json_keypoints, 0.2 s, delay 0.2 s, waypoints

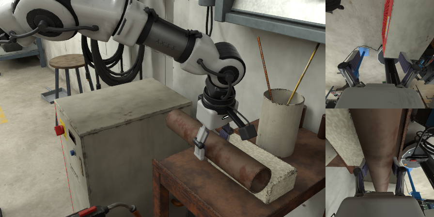R 564 -634 960, 11 17 -98, -99 6 -10, 58. L 680 247 1078, 0 0 -100, 0 -100 0, 96. Camera 125 -1064 1363, 51 73 -45, 82 -58 0
{"right": {"points": [550.5, -653.9, 1077.2, 602.6, -635.9, 963.8, 525.2, -631.6, 955.7]}, "left": {"points": [680.5, 246.5, 1198.2, 680.2, 188.7, 1078.0, 680.2, 304.7, 1078.3]}}

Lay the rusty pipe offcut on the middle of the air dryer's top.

{"right": {"points": [548.7, -653.3, 1083.6, 596.4, -634.9, 969.8, 528.6, -630.6, 962.6]}, "left": {"points": [680.1, 247.0, 1198.7, 680.0, 189.0, 1078.7, 680.0, 305.0, 1078.7]}}
